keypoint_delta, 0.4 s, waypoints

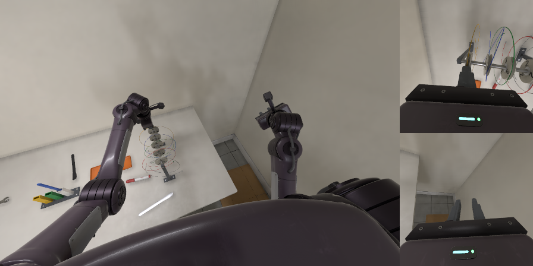R 288 452 440, 15 59 80, 82 -53 24, 26. L -269 603 481, -9 98 19, 36 21 -91, 0. Base. Camera 846, 0 81 59, 100 0 0

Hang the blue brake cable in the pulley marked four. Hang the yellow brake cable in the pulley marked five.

R500500500 L500493498506503489495497516 B500500500
